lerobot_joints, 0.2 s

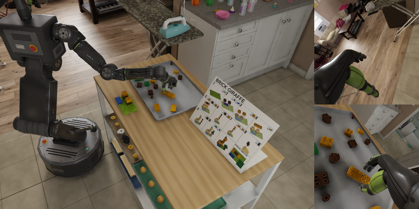R joints -28 50 89 50 60 -78 -58, 66 -801 58, -1 0 -100, 89 -46 -1, 43, tips 15 17 124, 24 75 125, 6 75 125, -10 40 66, -21 39 59. L joints 74 59 -42 122 69 -102 50, 443 258 336, 0 0 -100, -100 0 0, 96, tips 15 12 123, 21 -106 124, 4 -106 125, -13 -107 122, -28 -104 102. Torso joints 441. Base. Camera -1135 -978 1070, 71 14 -69, 20 -98 0
{"right_j1.pos": -28.2, "right_j2.pos": 49.6, "right_j3.pos": 88.6, "right_j4.pos": 50.2, "right_j5.pos": 59.9, "right_j6.pos": -77.9, "right_j7.pos": -58.1, "right_grip.pos": 45, "right_thumb_x.pos": 15.0, "right_thumb_y.pos": 17.2, "right_thumb_z.pos": 124.2, "right_index_x.pos": 23.5, "right_index_y.pos": 74.5, "right_index_z.pos": 125.0, "right_middle_x.pos": 6.2, "right_middle_y.pos": 75.3, "right_middle_z.pos": 125.0, "right_ring_x.pos": -9.7, "right_ring_y.pos": 39.9, "right_ring_z.pos": 65.9, "right_little_x.pos": -21.5, "right_little_y.pos": 39.2, "right_little_z.pos": 59.3, "left_j1.pos": 74.3, "left_j2.pos": 58.6, "left_j3.pos": -42.0, "left_j4.pos": 122.0, "left_j5.pos": 68.9, "left_j6.pos": -102.5, "left_j7.pos": 50.1, "left_grip.pos": 100, "left_thumb_x.pos": 15.0, "left_thumb_y.pos": 12.0, "left_thumb_z.pos": 123.1, "left_index_x.pos": 21.1, "left_index_y.pos": -105.6, "left_index_z.pos": 124.2, "left_middle_x.pos": 4.0, "left_middle_y.pos": -106.2, "left_middle_z.pos": 125.3, "left_ring_x.pos": -12.6, "left_ring_y.pos": -106.9, "left_ring_z.pos": 121.5, "left_little_x.pos": -28.2, "left_little_y.pos": -104.4, "left_little_z.pos": 102.2, "t1.pos": 441.1, "forward.pos": 0.0, "left.pos": 0.0, "turn_left.pos": 0.0}

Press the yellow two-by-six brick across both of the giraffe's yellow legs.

{"right_j1.pos": -27.8, "right_j2.pos": 49.8, "right_j3.pos": 88.2, "right_j4.pos": 49.7, "right_j5.pos": 59.8, "right_j6.pos": -77.6, "right_j7.pos": -58.3, "right_grip.pos": 36, "right_thumb_x.pos": 15.5, "right_thumb_y.pos": 21.5, "right_thumb_z.pos": 124.3, "right_index_x.pos": 23.5, "right_index_y.pos": 72.9, "right_index_z.pos": 124.9, "right_middle_x.pos": 6.2, "right_middle_y.pos": 74.3, "right_middle_z.pos": 124.5, "right_ring_x.pos": -9.7, "right_ring_y.pos": 40.4, "right_ring_z.pos": 65.0, "right_little_x.pos": -21.4, "right_little_y.pos": 39.2, "right_little_z.pos": 58.7, "left_j1.pos": 74.3, "left_j2.pos": 58.6, "left_j3.pos": -42.0, "left_j4.pos": 122.0, "left_j5.pos": 68.9, "left_j6.pos": -102.5, "left_j7.pos": 50.1, "left_grip.pos": 100, "left_thumb_x.pos": 15.0, "left_thumb_y.pos": 12.0, "left_thumb_z.pos": 123.1, "left_index_x.pos": 21.1, "left_index_y.pos": -105.6, "left_index_z.pos": 124.2, "left_middle_x.pos": 4.0, "left_middle_y.pos": -106.2, "left_middle_z.pos": 125.3, "left_ring_x.pos": -12.6, "left_ring_y.pos": -106.9, "left_ring_z.pos": 121.5, "left_little_x.pos": -28.2, "left_little_y.pos": -104.4, "left_little_z.pos": 102.2, "t1.pos": 441.1, "forward.pos": 0.0, "left.pos": 0.1, "turn_left.pos": 0.0}
